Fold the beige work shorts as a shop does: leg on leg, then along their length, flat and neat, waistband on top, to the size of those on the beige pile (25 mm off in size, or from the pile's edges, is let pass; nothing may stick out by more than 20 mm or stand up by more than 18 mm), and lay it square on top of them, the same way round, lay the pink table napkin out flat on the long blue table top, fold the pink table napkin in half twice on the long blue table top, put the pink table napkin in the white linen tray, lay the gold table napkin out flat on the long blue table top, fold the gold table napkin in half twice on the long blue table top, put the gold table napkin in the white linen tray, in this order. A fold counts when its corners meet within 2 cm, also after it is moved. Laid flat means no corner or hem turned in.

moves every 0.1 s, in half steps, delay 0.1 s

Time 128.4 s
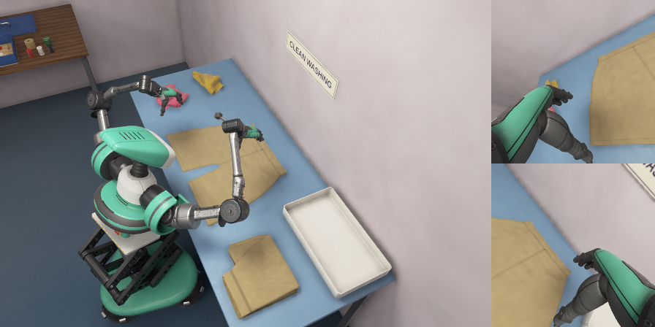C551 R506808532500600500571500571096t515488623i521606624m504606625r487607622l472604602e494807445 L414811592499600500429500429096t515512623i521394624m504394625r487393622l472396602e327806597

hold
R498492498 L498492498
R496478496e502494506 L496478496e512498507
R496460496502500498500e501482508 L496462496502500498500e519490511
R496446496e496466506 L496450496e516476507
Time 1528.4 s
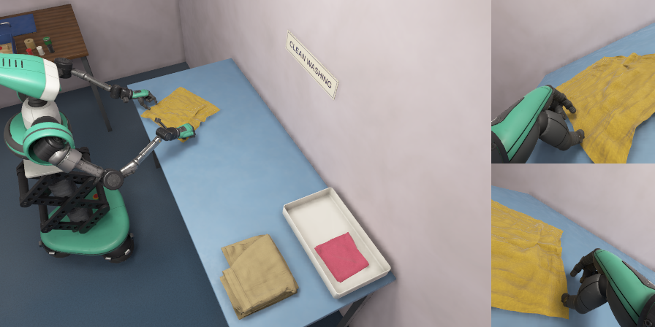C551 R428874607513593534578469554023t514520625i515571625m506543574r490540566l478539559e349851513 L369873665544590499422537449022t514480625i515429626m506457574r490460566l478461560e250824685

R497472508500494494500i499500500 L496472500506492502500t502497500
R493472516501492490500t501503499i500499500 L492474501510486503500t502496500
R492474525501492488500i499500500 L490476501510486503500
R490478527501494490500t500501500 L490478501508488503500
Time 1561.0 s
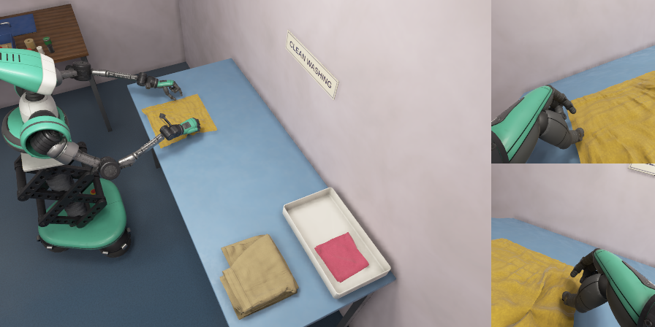C551 R435869618518582554582457538018t515524625i515570625m506543574r490540566l478539559e341852530 L405869682553583479418543463017t515476625i515431626m506457574r490460566l478461560e275828685

R500514498 L500514500
hold
hold
hold
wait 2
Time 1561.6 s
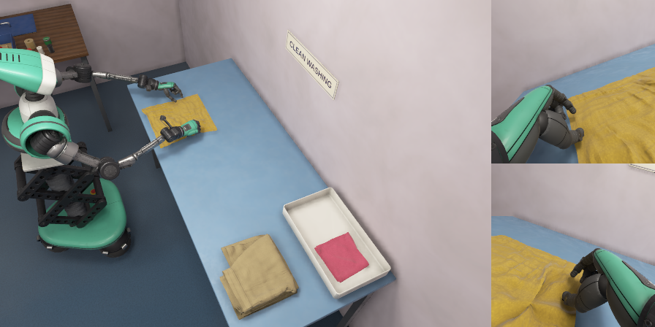C551 R435872618519582554582457537018t515524625i515570625m506543574r490540566l478539559e341852530 L405873681553582480418544463017t515476625i515431626m506457574r490460566l478461560e276831684

hold
L498502500
hold
L500504500
L500504500
L500504500
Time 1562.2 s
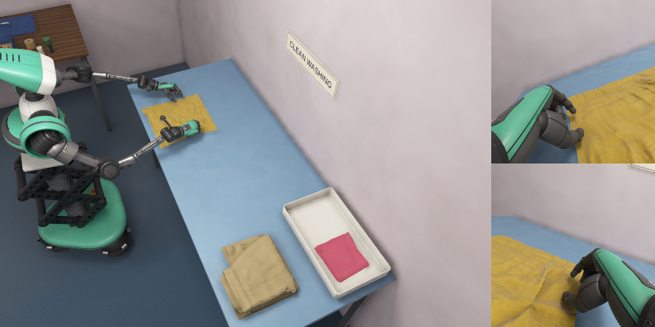C551 R435872618519582554582457537018t515524625i515570625m506543574r490540566l478539559e341852530 L405873682553582480418544463017t515476625i515431626m506457574r490460566l478461560e276831684

L500504500
Lt500501500
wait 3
L500504500t500502500
R502502500 Lt499503500
hold
R500504500
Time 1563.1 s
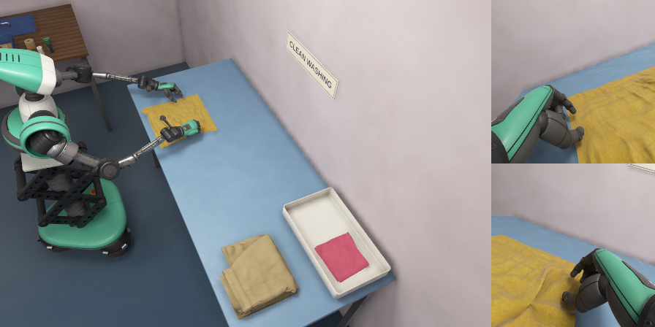C551 R435872618519582554582457537018t515524625i515570625m506543574r490540566l478539559e341852530 L405874682553582480418544463016t516474624i515431626m506457574r490460566l478461560e276831683

hold
Lt499504501
L500504500
hold
Lt498504501
hold
Lt498505501
R500502500
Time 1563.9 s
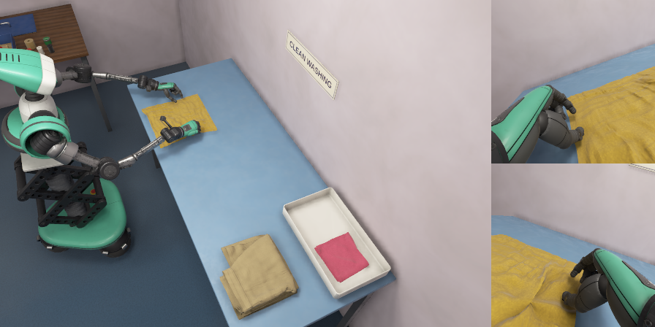C551 R435873618519582554582457537018t515524625i515570625m506543574r490540566l478539559e341852530 L405873682553582480418544463016t515475624i515431626m506457574r490460566l478461560e276831683

R500504500
hold
R500502500
R500502500 Lt498506501
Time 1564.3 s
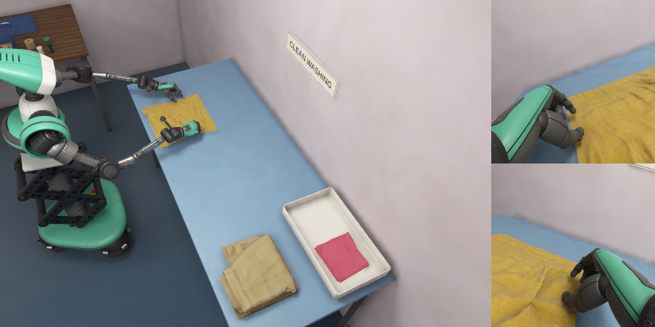C551 R435873618519582554582457537018t515524625i515570625m506543574r490540566l478539559e341852530 L405873682553582480418544463016t515475624i515431626m506457574r490460566l478461560e276831683

hold
R502502500
Rt500501500
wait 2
Lt498507500
hold
R500502500
Rt500499500
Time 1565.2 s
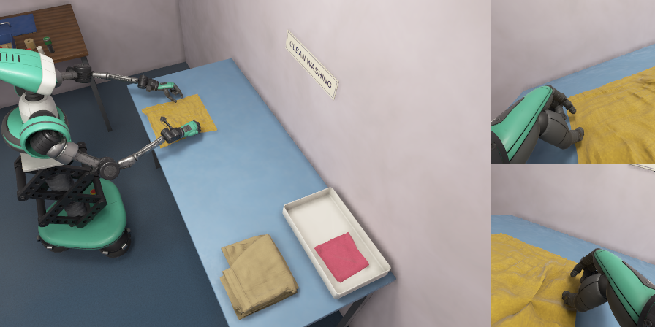C551 R435874618519582554582457537017t515525624i515570625m506543574r490540566l478539559e341852530 L405873682553582480418544463017t515476624i515431626m506457574r490460566l478461560e276831683

hold
R500502502
hold
Rt499498500 Lt498506501
hold
hold
R500502500
Rt499497500
Rt500497500
hold
hold
R500502500t499496501
hold
Lt498507502
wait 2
Rt499495501
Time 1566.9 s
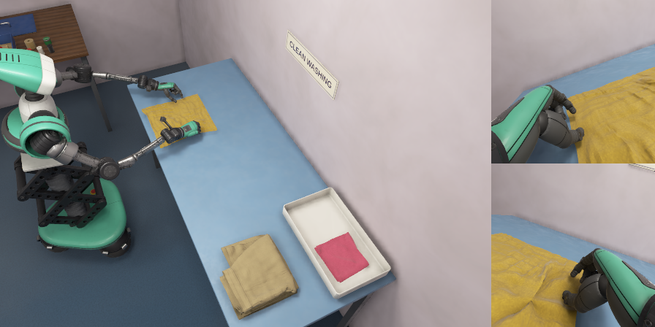C551 R435874618519582554582456537017t515525624i515570625m506543574r490540566l478539559e341852530 L405873682553582480418544462017t515475625i515431626m506457574r490460566l478461560e276831683

R502504500 Lt498507500
R504504496 L500506500
R506504494t499495501
R505504492
R505504490
